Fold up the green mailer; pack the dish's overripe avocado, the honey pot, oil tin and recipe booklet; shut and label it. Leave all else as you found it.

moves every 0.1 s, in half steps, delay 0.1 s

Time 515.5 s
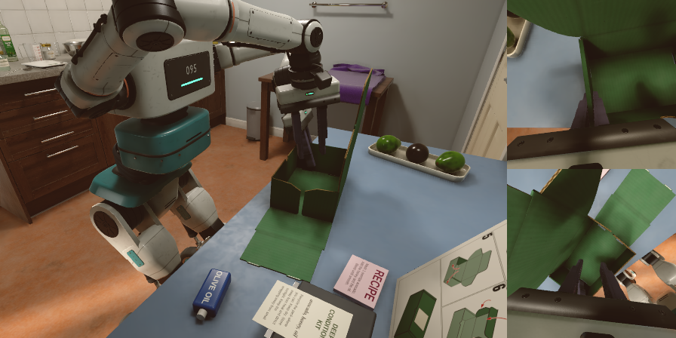C528 R537577418519598510403521486042e465501366 L545603452534593487459502409009e536523532

R548502567506434475496e524530508
R549502569506436475500
R547502571506436475496
R545506567505434476500
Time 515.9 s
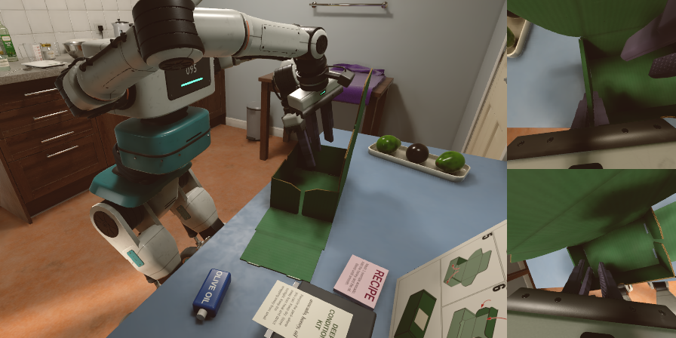C528 R547577433529592526426538444034e471509368 L545603452534593487459502409009e536523532

R542510565505438476496
R530522544504458484500 L501526506
R515534520503480492496 L501522506
R506534505 L501520506
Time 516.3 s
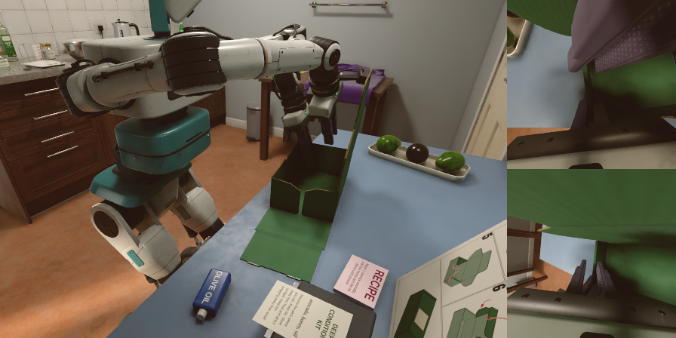C528 R555580447528587541462549422026e478519372 L545603452534593487459502409009e536523532

R503528500501498498496
R501524498
R501522498500500500496
R501520498
